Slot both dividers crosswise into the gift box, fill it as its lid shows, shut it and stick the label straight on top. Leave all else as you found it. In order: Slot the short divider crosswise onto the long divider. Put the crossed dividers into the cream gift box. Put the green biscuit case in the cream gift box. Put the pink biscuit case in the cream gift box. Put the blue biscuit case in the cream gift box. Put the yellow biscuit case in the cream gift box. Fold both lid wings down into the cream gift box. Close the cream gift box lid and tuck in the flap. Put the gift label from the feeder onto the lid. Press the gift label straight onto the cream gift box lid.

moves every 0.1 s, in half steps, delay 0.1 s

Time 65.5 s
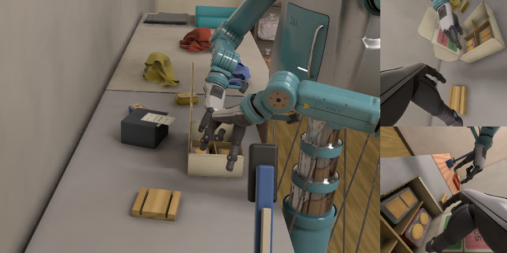C525 R510636541465593488498487401057t513496624i521592625m506545562e530594642 L515622485467593485564510424059t514507624i521412626m506455562e613581453

R501498508t502501500i495505500m500499509
R502492545502500498500t502495500i495507500
R502486587505498495500t502492499i496512498e491462582
R501482609505496495500i498509498m500500506e491444600
R501480611507496495500t500496499
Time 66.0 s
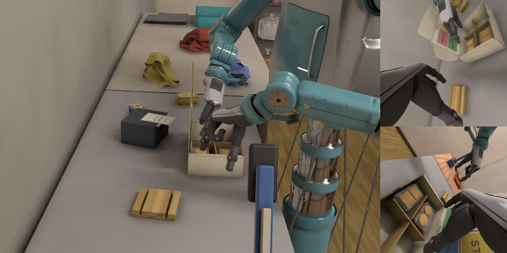C525 R511634553467594490498489401067t515491624i516601625m506544571e529590651 L515622485467593486564511424059t514507624i521412626m506455562e613581453

R503482611507498495500
R503482609507498495500
R503482611507498495500
R501482611505498495500
R501482609505498495500
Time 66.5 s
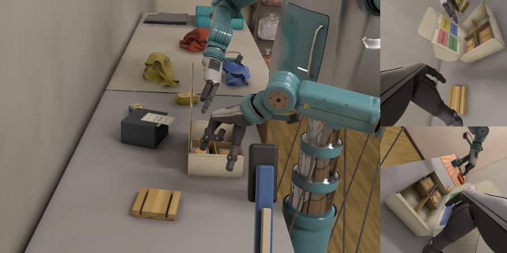C525 R512629583472596494500494400071t515488623i515605624m506544575e531570677 L515622485467593486564511424059t514507624i521412626m506455562e613581453

R499482609507496495500
R492486604507496495500
R479492594507496495500
R459500581506496497500
R440508569508494499500
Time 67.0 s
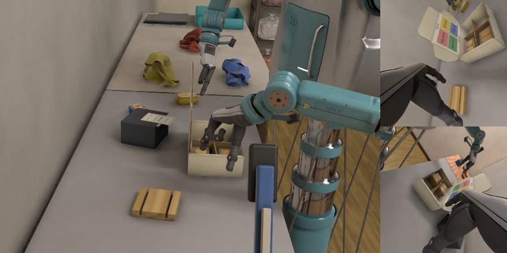C525 R509625610476597498504499400071t515488623i515605624m506544575e538544692 L515622485467593485564511424059t514507624i521412626m506455562e613581453

R422516554510492501500
R408522542510490503500 L500500500
R401526531506488503500
R398530523501486504500
R397534512497484508500
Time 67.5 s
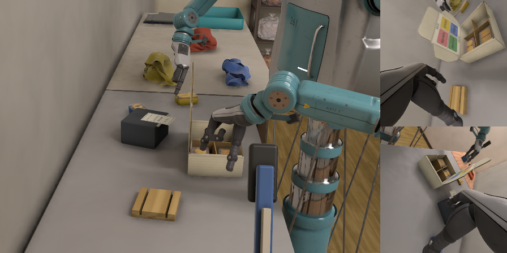C525 R486630622474597502512505401071t515488623i515605624m506544575e536545691 L515622485467593485564510424059t514507624i521412626m506455562e613581453

R397536504493480509500
R395540500491478509500
R404538497491480509500
R440524498495488507500
R478510501
